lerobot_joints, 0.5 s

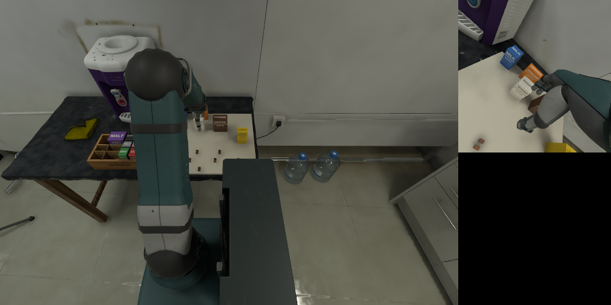R joints 90 30 108 6 0, 75 -580 902, 0 1 -100, 1 -100 -1, 72, tips 15 3 124, 24 90 126, 6 90 125. Torso joints 588. Base. Head -90 52. Camera -61 98 1533, 0 -61 -79, -100 0 0
{"j1.pos": 89.9, "j2.pos": 29.8, "j3.pos": 107.7, "j4.pos": 5.8, "j5.pos": -0.3, "grip.pos": 75, "thumb_x.pos": 15.1, "thumb_y.pos": 3.4, "thumb_z.pos": 124.4, "index_x.pos": 24.3, "index_y.pos": 90.0, "index_z.pos": 125.6, "middle_x.pos": 6.5, "middle_y.pos": 90.0, "middle_z.pos": 125.1, "t1.pos": 588.0, "forward.pos": 0.0, "left.pos": 0.0, "turn_left.pos": 0.0, "pan.pos": -89.9, "tilt.pos": 52.1}

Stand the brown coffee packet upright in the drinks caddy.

{"j1.pos": 89.7, "j2.pos": 29.8, "j3.pos": 107.7, "j4.pos": 5.8, "j5.pos": -0.2, "grip.pos": 75, "thumb_x.pos": 15.2, "thumb_y.pos": 3.2, "thumb_z.pos": 124.4, "index_x.pos": 24.3, "index_y.pos": 90.2, "index_z.pos": 125.6, "middle_x.pos": 6.5, "middle_y.pos": 90.1, "middle_z.pos": 125.1, "t1.pos": 588.0, "forward.pos": -85.7, "left.pos": 0.0, "turn_left.pos": 0.0, "pan.pos": -89.8, "tilt.pos": 52.1}
